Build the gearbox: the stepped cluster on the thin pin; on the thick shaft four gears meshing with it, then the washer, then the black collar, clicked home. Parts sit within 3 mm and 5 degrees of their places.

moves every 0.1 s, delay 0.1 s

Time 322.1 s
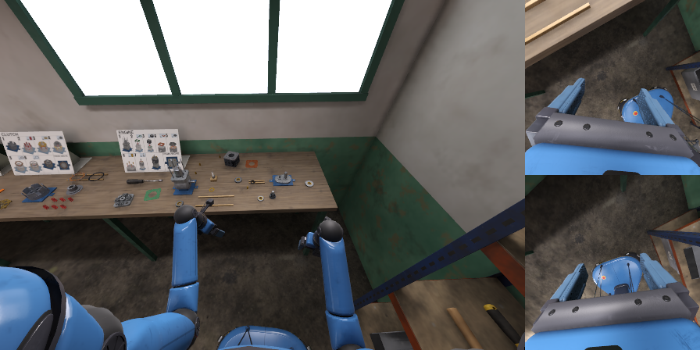C544 R556690329497599515596507473094e557657244 L446689356521593530580501440094e447656262 E505544

hold
B501500500
B503500501
L500500500 B507499501
B511498502
B514498503
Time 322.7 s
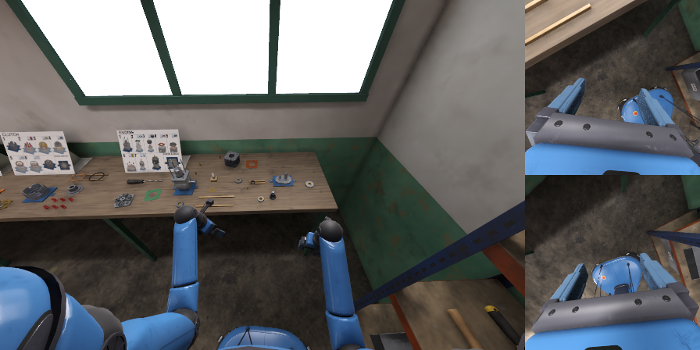C544 R556690329497599515596507473094e557657245 L446689356521593530580501440094e447656263 E505544

B517498503
B520498503
B523498504
B526497505
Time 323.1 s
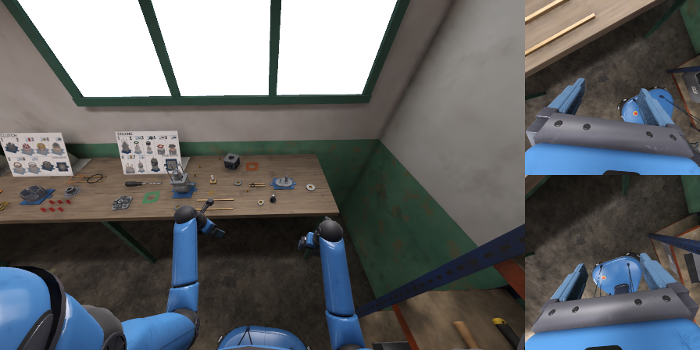C544 R555690329497599515596507473094e557657244 L446689356521593530580501440094e447656262 E505544

B529497506
B531497506
B532496506
B534496506
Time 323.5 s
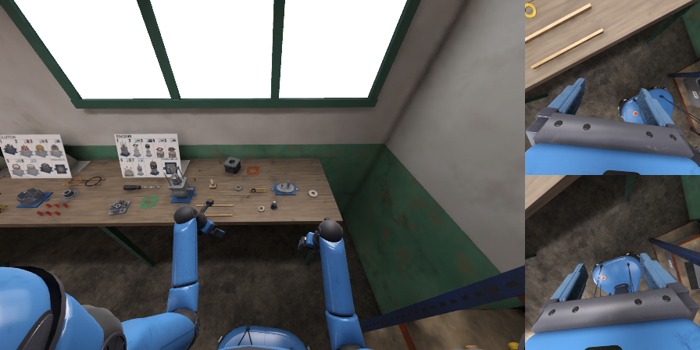C544 R556690329497599515596507473094e557657245 L446689356521593530580501440094e447656262 E505544

B536496507
B537496507
B538496507
B539496507
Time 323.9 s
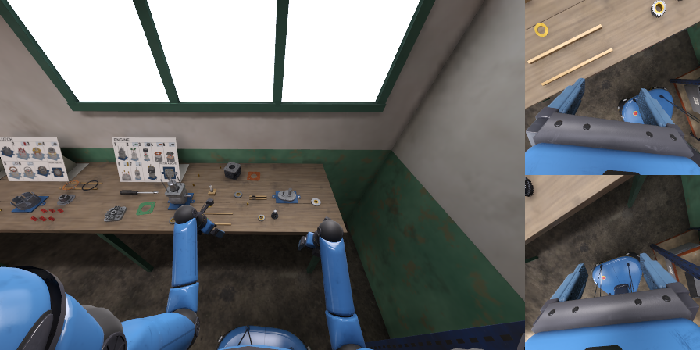C544 R556690329497599515596507473094e557657244 L446689356521593530580501440094e447656262 E505544

B539496507
B539496507
B539496507
B538495507
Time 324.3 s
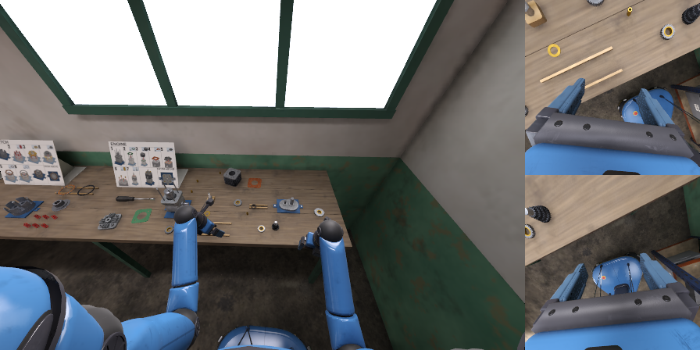C545 R555690329497599515596507473094e557657244 L446689355521593530580501440094e447656262 E505544

B537496507
B536496507
B534496507
B532496506
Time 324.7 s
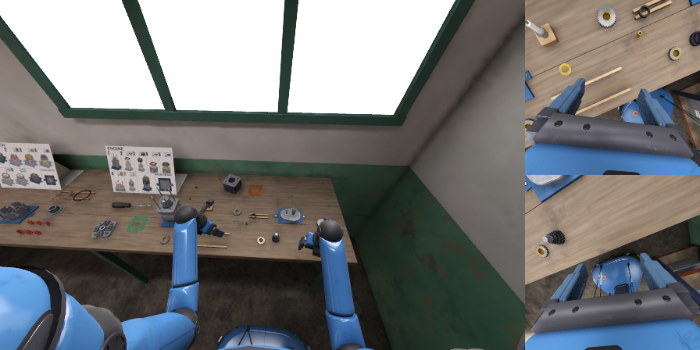C544 R555690329497599515596507473094e557657244 L446689356521593530580501440094e447656262 E505544

B530497505
R500499499 B528497505
B525497505
B523498504
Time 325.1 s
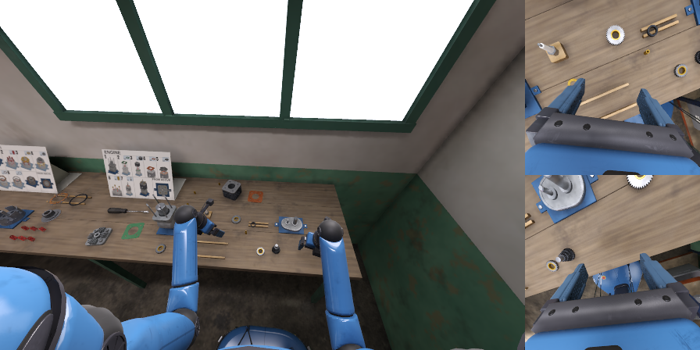C545 R555690329497599515596507473094e557657244 L446689355521593530580501440094e447656262 E505544

B520498504
B516498503
B513498502
B510499502
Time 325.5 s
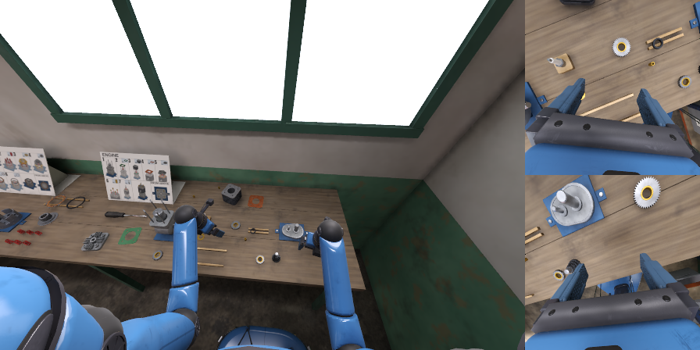C545 R556690329497599515596507473094e557657244 L446690355521593530580501440094e447656261 E505544

B506499502
B503500501
hold
hold
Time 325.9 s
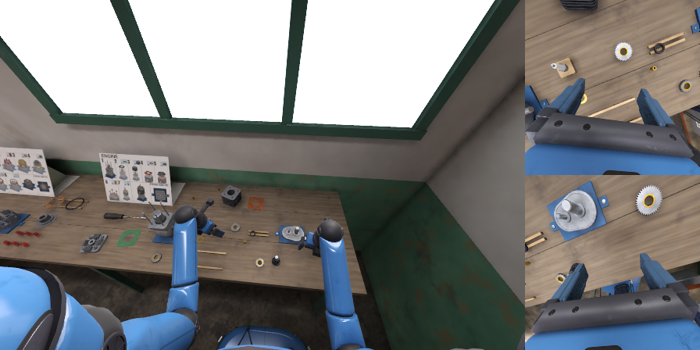C545 R555690329497599515596507473094e557657244 L446689355521593530580501440094e447656262 E505544

hold
hold
hold
E500504
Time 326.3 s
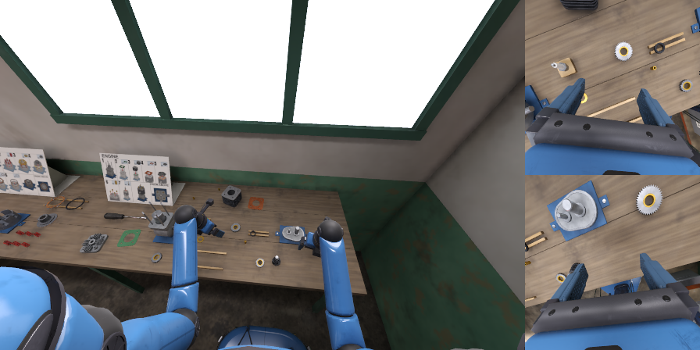C544 R556690329497599515596507473094e557657244 L446689356521593530580501440094e447656262 E505544

E500522
E500545
E500561
E500557
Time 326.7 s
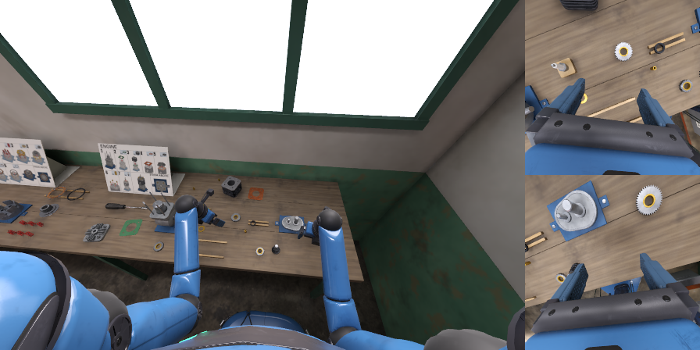C549 R556688330497599515596507473094e557655245 L446688357521593530580501440094e447654263 E505549

hold
hold
hold
hold
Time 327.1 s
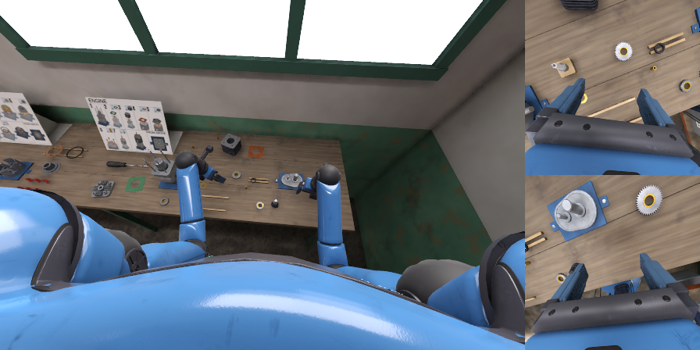C560 R556684333497599515596507472094e557652248 L446684360521593530580501440094e447651266 E505560

hold
hold
hold
R498500500500507502460 L494501495501498500468
R496500500500516504460 L487504489501495499500
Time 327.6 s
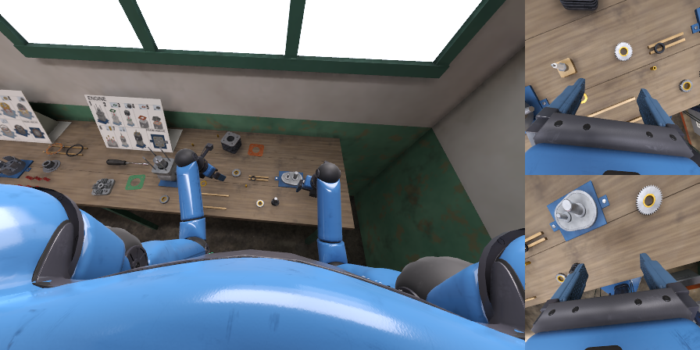C560 R556684333497599515595508471094e557652248 L446684359521593530580502440094e447650266 E505560

R493501500500526506460 L478506483502492498500
R490501499500535508500 L471508478503489498500
R489501499499541510460 L465510474503487498500
R488502500498544511466 L462510474504486498500
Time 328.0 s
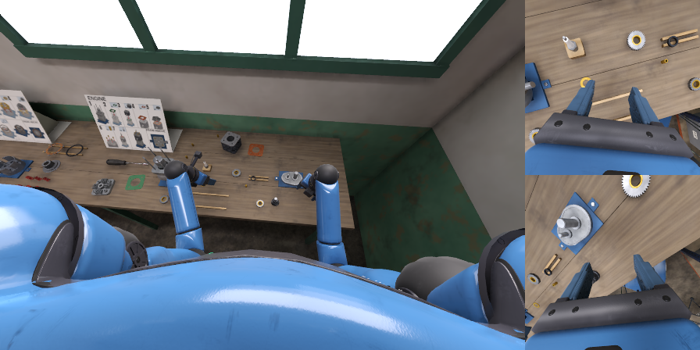C561 R552685333493598517572517432066e557652247 L435687351519591536588501452062e448652257 E505560

R488502500498546512500 L459510477504486499500
R488502500497546513500 L458511479504485499500
R488502501497546513500 L456512482504485499500
R488502501496546513500 L454512486504485499500
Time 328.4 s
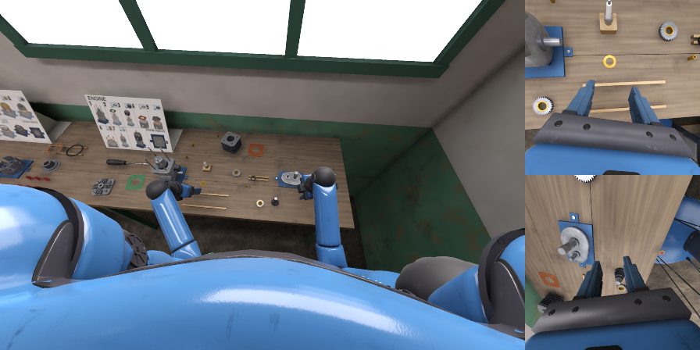C560 R547686333488597520507521403039e557652245 L416692341513588546596500473062e451652248 E505560

R487502500495545514500 L452511492504485499500
R487502500495545514500 L451510497504486500500
R488502501494545514500 L451511501504486501500
R488501501493545515500 L452512503504486500500
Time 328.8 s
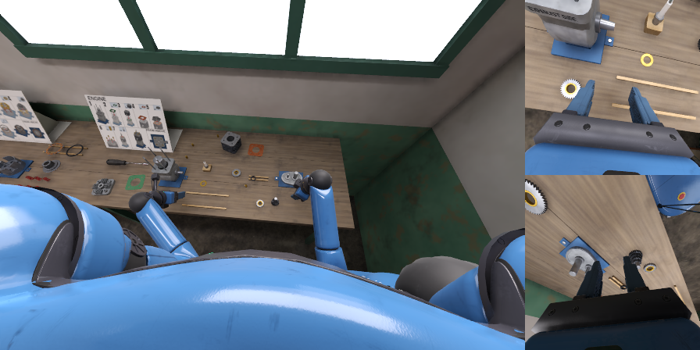C560 R541687333483596524439509422039e557652243 L395697338503585553600500495062e451652250 E505560

R488502500493545515500 L456514504503488500500
R488502500493544515500 L464516503502490501500
R488502500492544516500 L478516502502494501500
R488502500491544517500 L491514501501497501500
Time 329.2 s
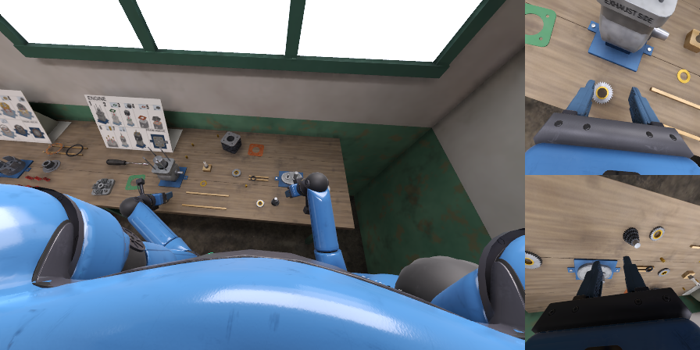C561 R536688334478594527404483479039e557652241 L378704339494582557599499512062e444652255 E505560

R488502500490544517500 L498507501
R488502500490543517500
R488502500490543517500
R488502500489543518500
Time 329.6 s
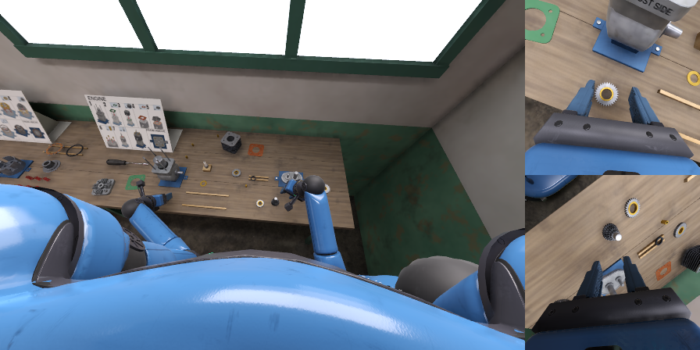C560 R530689334473592529420461546039e557652240 L376707339492582557599500513062e443651256 E505560

R488503500488542518500
R488503500487542518500
R487503500487542519500
R488504500487542519500
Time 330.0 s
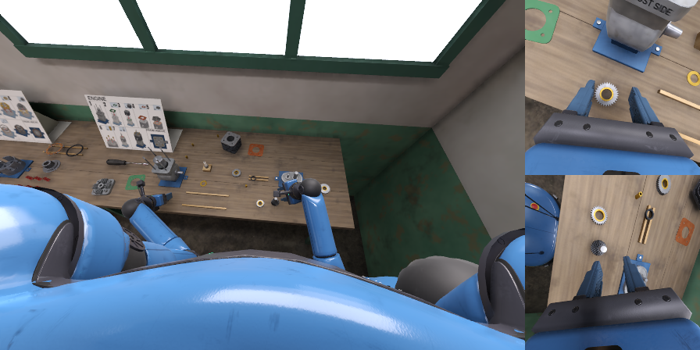C560 R525690334468589532478460589039e558652238 L377707339492582557599500513062e443651256 E505560

R488504500486541519500
R488504500485540519500
R489505500486537518500
R491506500488531515500
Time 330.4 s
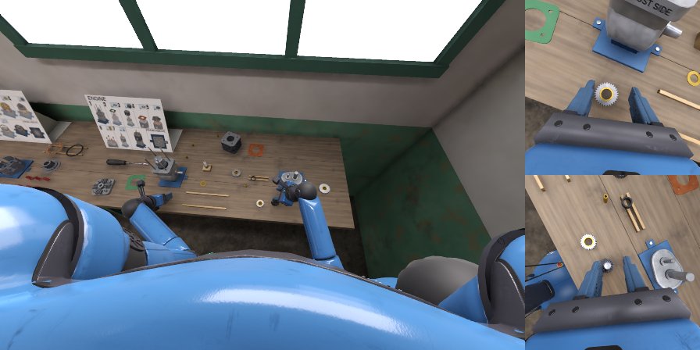C560 R519692334463586535545484588039e558652237 L377707339492582557599500513062e443651256 E505560

R494508500492520510500
R498509500496510505500
R500506500
hold
